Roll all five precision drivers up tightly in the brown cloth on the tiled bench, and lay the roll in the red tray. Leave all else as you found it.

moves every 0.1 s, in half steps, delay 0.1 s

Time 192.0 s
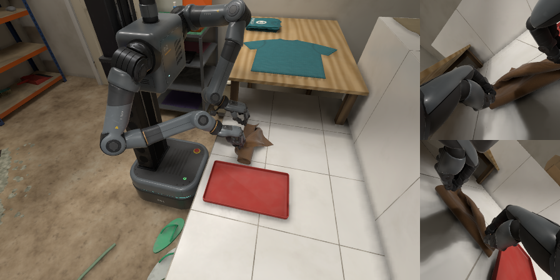C544 R524678429530595491595471508000t517539623i524553625m506550625r486543556e402645403 L535678467532595502406532506000t517456622i524446625m506450624r487458561e527567504

R458522512506500519500 L458520512506500519500
R468520510506500523500 L466520509507500522500
R478520507506500523500 L478520507507500522500t500500499
R489520503506500519500 L489520503505500521500t500500499
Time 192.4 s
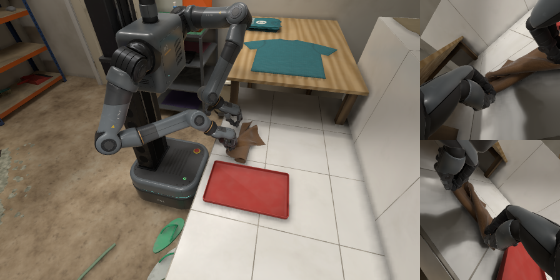C544 R516683431515599495599485507000t517539623i524553625m506550625r486543556e401644401 L527682470519598506402518507000t517457621i524446625m506450624r487458561e528569507

R495520502506500519500 L493520501504500518500
R497518501505500516500e523500481 L496518500505500516500t500499500i500501500
R497512501503500511500e515498488 L497512501503500511500
hold
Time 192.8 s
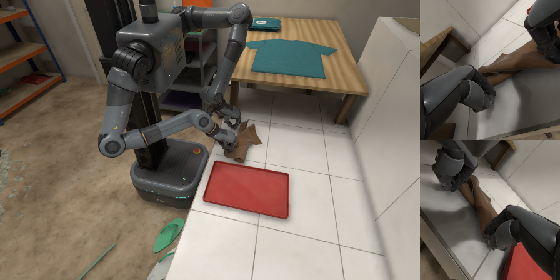C544 R515687432504600498600496507000t517539623i524553625m506550625r486543556e405644398 L525686470507599509400507507000t517457621i524446625m506449624r487458561e530570510

hold
hold
Li500502499
hold
hold
